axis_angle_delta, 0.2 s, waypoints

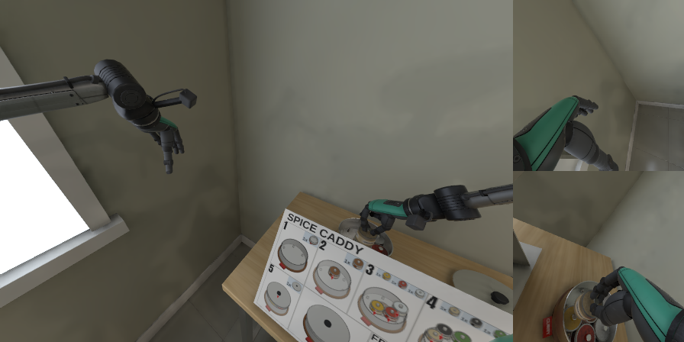R 406 -424 1020, 3 1 -100, 94 35 3, 5, tips 15 35 124, 24 55 125, 7 56 126, -10 41 60, -21 40 54. L 554 150 1237, 0 0 -100, -100 0 0, 96, tips 15 12 123, 21 -106 124, 4 -106 125, -13 -107 122, -28 -104 102. Base. Camera 98 -13 1461, 84 -13 -53, -15 -99 0

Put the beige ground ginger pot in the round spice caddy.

right position: 2.6 1.5 -1.0; rotation: -0.10 -0.66 -0.74 0.8; gripper: 0.0; thumb: 0.0 0.5 -0.2; index: -0.1 -0.2 -0.1; middle: 0.0 -0.3 -0.1; ring: 0.0 0.0 0.0; little: 0.0 0.0 0.1
left position: 0.0 0.0 0.0; rotation: -0.84 0.29 -0.46 0.1
base: 0.0 0.0 0.0
